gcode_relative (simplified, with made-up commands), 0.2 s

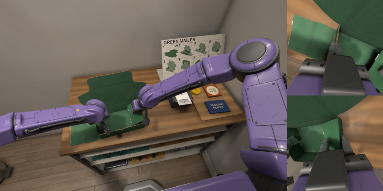R 510 -66 852, 32 22 -92, 13 -97 -19, 43. L 509 138 833, 37 12 -92, 28 -96 -2, 2. Base. Head -12 52. Camera 121 -16 1478, 60 -13 -79, -21 -98 0

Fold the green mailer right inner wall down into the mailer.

T1 G91 G1 X0.0 Y0.0 Z0.0 A0.0 B0.0 C0.0 S43.7
T2 G91 G1 X0.0 Y0.0 Z0.0 A0.0 B0.0 C0.0 S0.0
